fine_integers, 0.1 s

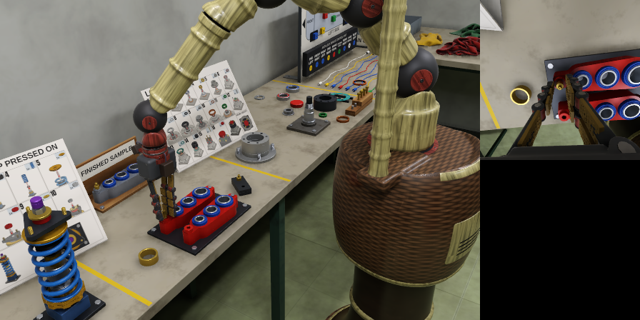R 388 553 77, 0 0 -100, 19 -98 0, 23. Base. Camera -576 1043 799, 69 -54 -48, -64 -77 -5
38829,55334,7699,-31269,-2925,-37,2263,0,0,0

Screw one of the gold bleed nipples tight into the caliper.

38851,55347,7709,-31269,-2890,-38,764,-3,-5,0
